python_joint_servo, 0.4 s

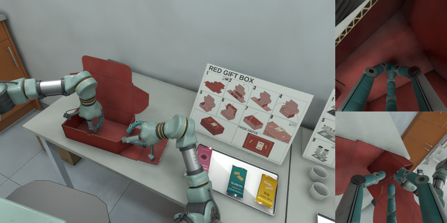R joints 51 31 -29 102 -116 101 111, 500 -66 83, 3 83 -55, -2 55 83, 30, tips 0 -23 146, 20 11 146, -20 12 146. L joints 92 25 -90 85 -124 110 104, 550 123 18, 1 0 -100, 17 99 0, 0, tips 0 6 146, 5 -2 146, -5 -2 146. Torso joints 189. Base. Camera -18 -334 746, 72 17 -67, 29 -96 6
right.servo_j([0.887, 0.545, -0.506, 1.778, -2.020, 1.762, 1.938])
right.gripper.move(0.030)
right.move_thumb(0.000, -0.023, 0.146)
right.move_index(0.020, 0.011, 0.146)
right.move_middle(-0.020, 0.012, 0.146)
left.servo_j([1.611, 0.443, -1.576, 1.481, -2.165, 1.927, 1.815])
left.gripper.move(0.000)
left.move_thumb(0.000, 0.006, 0.146)
left.move_index(0.005, -0.002, 0.146)
left.move_middle(-0.005, -0.002, 0.146)
torso.move(0.189)
base.move(0.000, 0.000, 0.000)

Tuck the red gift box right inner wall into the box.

right.servo_j([0.866, 0.555, -0.494, 1.818, -2.017, 1.758, 1.960])
right.move_thumb(0.000, -0.024, 0.146)
right.move_middle(-0.019, 0.012, 0.147)
left.servo_j([1.610, 0.435, -1.579, 1.468, -2.166, 1.927, 1.811])
left.gripper.move(0.046)
left.move_thumb(0.000, -0.022, 0.123)
left.move_index(-0.030, 0.019, 0.108)
left.move_middle(0.029, 0.018, 0.108)
base.move(0.000, 0.000, 0.001)
